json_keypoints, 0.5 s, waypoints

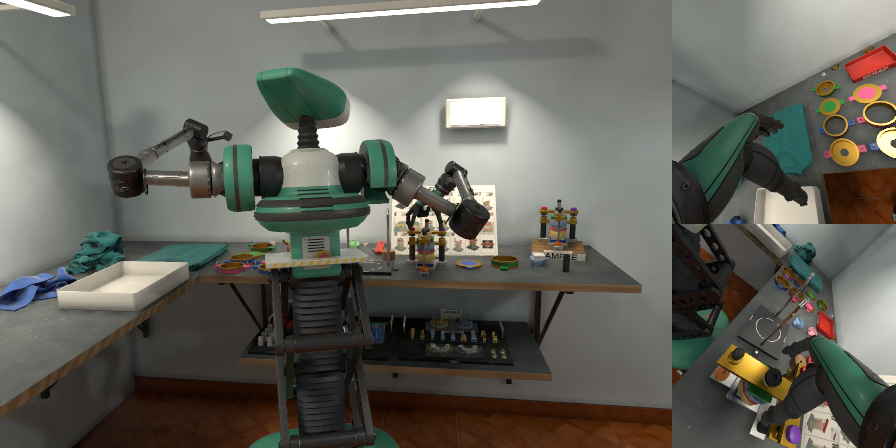R 285 -436 161, 1 0 -100, 38 93 0, 96, tips 15 -8 124, 23 101 126, 7 104 125, -10 40 66, -22 39 60. L 398 332 336, 0 1 -100, -100 -1 0, 96, tips 15 12 123, 21 -106 124, 4 -106 125, -13 -107 122, -28 -104 102. Base. Camera -1461 141 523, 97 -14 -19, -15 -99 -3
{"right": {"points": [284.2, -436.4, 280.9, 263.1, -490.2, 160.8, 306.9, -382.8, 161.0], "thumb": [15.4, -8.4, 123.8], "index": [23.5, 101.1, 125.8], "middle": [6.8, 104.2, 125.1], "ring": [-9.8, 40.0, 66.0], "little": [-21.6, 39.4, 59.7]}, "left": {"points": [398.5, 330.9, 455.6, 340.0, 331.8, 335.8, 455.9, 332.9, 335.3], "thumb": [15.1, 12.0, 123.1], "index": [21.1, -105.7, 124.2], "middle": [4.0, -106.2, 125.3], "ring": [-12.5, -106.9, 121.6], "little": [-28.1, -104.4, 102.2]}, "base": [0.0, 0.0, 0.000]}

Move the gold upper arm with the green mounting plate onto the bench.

{"right": {"points": [285.0, -437.3, 243.1, 269.0, -479.3, 122.5, 304.2, -393.1, 123.7], "thumb": [14.6, 4.1, 124.3], "index": [23.5, 92.3, 125.3], "middle": [6.7, 91.4, 125.1], "ring": [-9.8, 40.0, 66.2], "little": [-21.4, 39.4, 59.8]}, "left": {"points": [398.5, 330.9, 455.5, 340.0, 331.8, 335.8, 456.0, 332.9, 335.3]}, "base": [0.0, -0.1, 0.000]}
